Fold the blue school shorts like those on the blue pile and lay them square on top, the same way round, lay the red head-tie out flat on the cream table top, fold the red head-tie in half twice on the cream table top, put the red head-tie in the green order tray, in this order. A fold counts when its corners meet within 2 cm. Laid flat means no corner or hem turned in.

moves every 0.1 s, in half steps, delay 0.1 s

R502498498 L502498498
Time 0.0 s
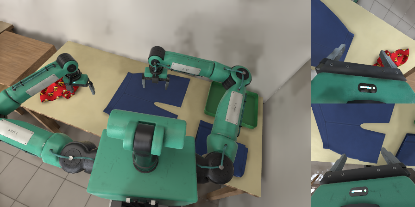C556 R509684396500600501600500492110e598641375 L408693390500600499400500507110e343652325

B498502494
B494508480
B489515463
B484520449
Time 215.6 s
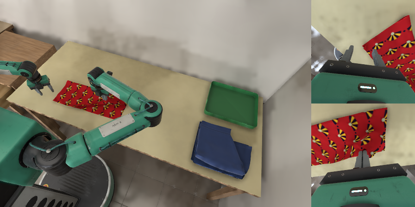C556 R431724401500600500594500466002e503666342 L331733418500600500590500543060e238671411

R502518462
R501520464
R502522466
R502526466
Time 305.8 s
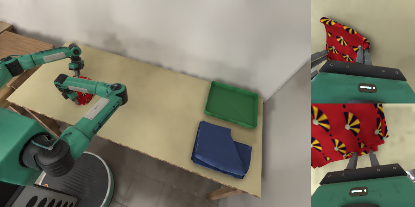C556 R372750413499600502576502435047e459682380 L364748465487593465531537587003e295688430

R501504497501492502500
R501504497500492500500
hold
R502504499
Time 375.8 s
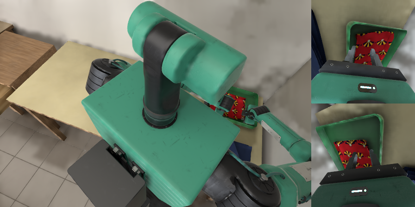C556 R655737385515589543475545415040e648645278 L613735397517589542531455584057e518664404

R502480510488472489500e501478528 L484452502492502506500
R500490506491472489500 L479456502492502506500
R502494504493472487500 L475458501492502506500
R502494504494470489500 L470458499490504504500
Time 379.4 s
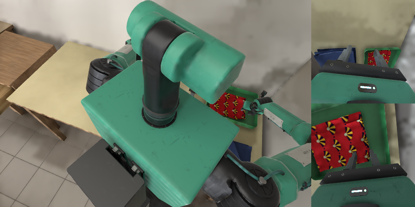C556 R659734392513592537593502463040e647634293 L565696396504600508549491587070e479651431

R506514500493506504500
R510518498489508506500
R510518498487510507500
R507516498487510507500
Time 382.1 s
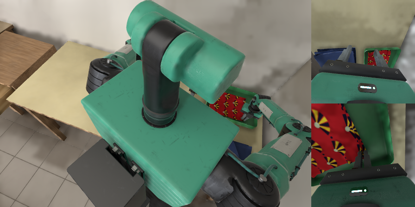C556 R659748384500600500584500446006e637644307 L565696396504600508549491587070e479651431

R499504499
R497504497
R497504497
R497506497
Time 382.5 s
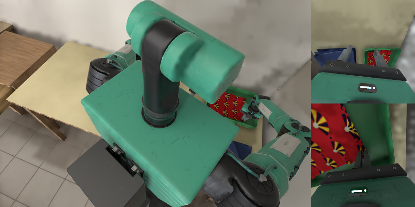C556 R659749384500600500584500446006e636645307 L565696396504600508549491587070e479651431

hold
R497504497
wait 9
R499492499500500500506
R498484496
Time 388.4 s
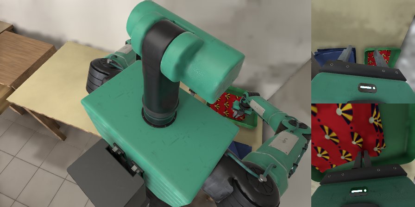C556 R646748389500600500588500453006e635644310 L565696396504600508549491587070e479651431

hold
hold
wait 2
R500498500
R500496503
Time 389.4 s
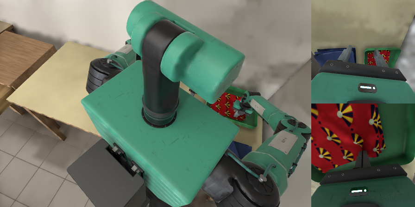C556 R647748390500600500588500453002e634645311 L565696396504600508549491587070e479651431

R500496503
R500496503
hold
hold
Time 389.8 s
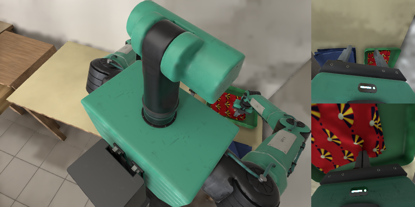C556 R648748391500600500588500453002e633645312 L565696396504600508549491587070e479651431

R500498497
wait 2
R501498499
R503498500
R503498500
R504498498
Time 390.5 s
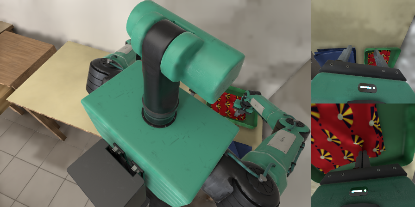C556 R648748391500600500588500453002e633645312 L565696396504600508549491587070e479651431

R506498500
R506500500
R504500498
R501498499
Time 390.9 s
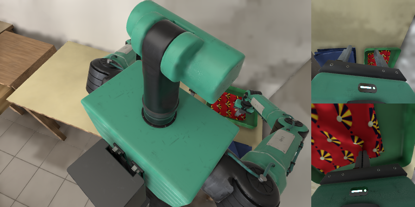C556 R650748391500600500588500453002e632645313 L565696396504600508549491587070e479651431

R501498499
hold
hold
hold
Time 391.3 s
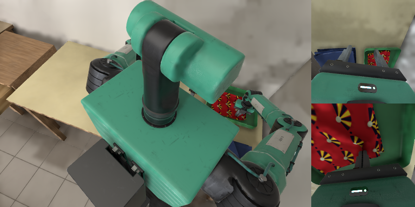C556 R650748392500600500588500453002e632646313 L565696396504600508549491587070e479651431

hold
R500496497500500500510
R503496497
hold
R500498497
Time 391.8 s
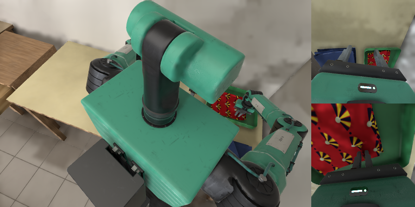C556 R651748391500600500588500453012e632646313 L565696396504600508549491587070e479651431

hold
hold
R500498497500500500508
hold
hold
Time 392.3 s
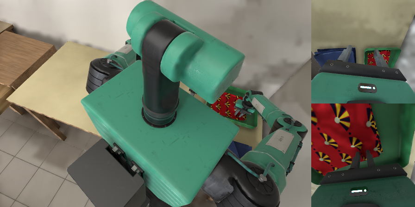C556 R651748391500600500588500453020e632646313 L565696396504600508549491587070e479651431

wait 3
R497488497
R498478496
R500470497
R500464497501500499500
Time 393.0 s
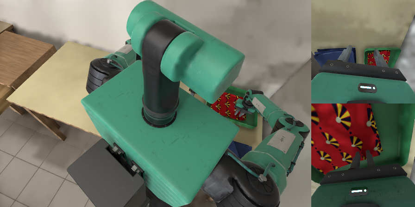C556 R651747391500600500588500453020e633644312 L565696397504600508549491587070e479651431

R499458499504502498500
R497460497506504497500
R493460499508508497500
R487464499511510497500
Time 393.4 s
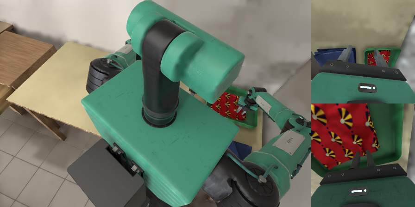C556 R651738391501600503588500452020e638639309 L565696396504600508549491587070e479651431

R486468500511510497500
R483472500511510497500
R486476500508508497500
R489484500507504498500
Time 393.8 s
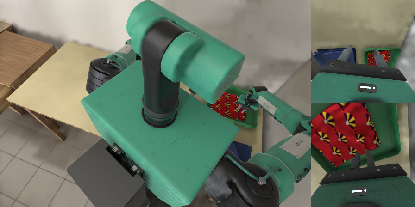C556 R648732392504599511584502445020e643633303 L565696396504600508549491587070e479651431

hold
R499496499
hold
hold
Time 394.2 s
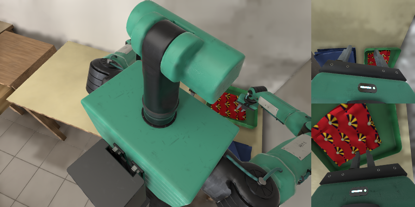C556 R647730392505599514583504444020e644632302 L565696396504600508549491587070e479651431

R499484501497500500540
R499470504497500500540e498482514
R499454507496500502540
R499444507494500503540
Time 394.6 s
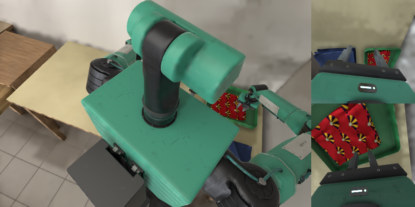C556 R647728392505599513583503444030e644630303 L565696396504600508549491587070e479651431

R500440508493500502530
R500440508493502502500
R499438510494502503500
R499438510494500503500
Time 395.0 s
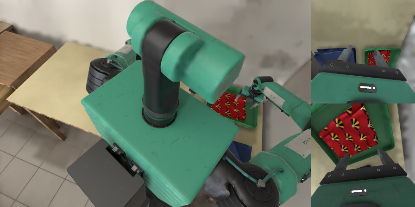C556 R648715395503600508582502443090e644624304 L565696396504600508549491587070e479651431

R500440508493500502500
R499442507493500502500
R499444507494500503500
R500452506494500503500
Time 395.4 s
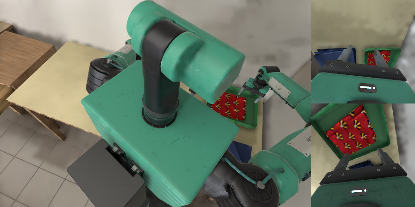C556 R648704397502600504582501443090e644617307 L565696396504600508549491587070e479651431

R500464506496500502500
R499474504497500500500
hold
R499494499
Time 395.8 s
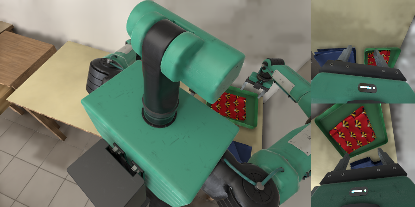C556 R648695398500600500582500443090e643614309 L565696396504600508549491587070e479651431

hold
hold
hold
hold
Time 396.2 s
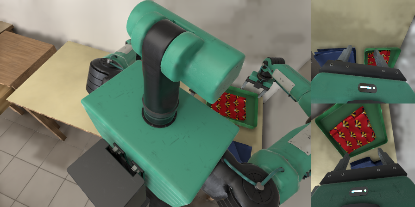C556 R648694398500600500582500443090e643614309 L565696396504600508549491587070e479651431

hold
hold
hold
hold
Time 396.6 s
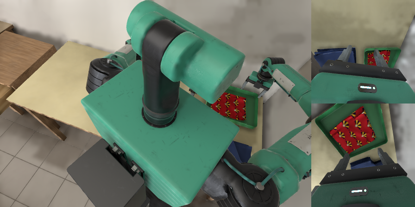C556 R648694398500600500582500443090e643614309 L565696396504600508549491587070e479651431

done
